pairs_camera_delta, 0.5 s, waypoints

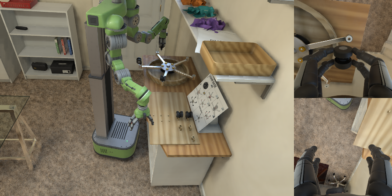R -38 169 1338, -7 75 65, 93 -19 32, 126, tips 18 -74 147, 18 74 147, -18 74 147, -18 -74 147. L 155 -567 2213, -7 76 64, -12 -65 75, 42, tips 19 29 145, 18 -29 145, -18 -29 146, -18 29 145. Base. Camera 1978, 7 -75 -65

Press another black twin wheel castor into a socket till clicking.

R: position x=+0 y=+0 z=+0 | L: position x=-22 y=-18 z=+42 rotation rx=+1.7 ry=-11.0 rz=-9.3 grip=-15 thumb thumb_x=+0 thumb_y=-35 thumb_z=-16 index index_x=+0 index_y=+50 index_z=-27 middle middle_x=+0 middle_y=+48 middle_z=-27 ring ring_x=+0 ring_y=-50 ring_z=-28 | base forward=+0 left=+0 turn_left=+0.0
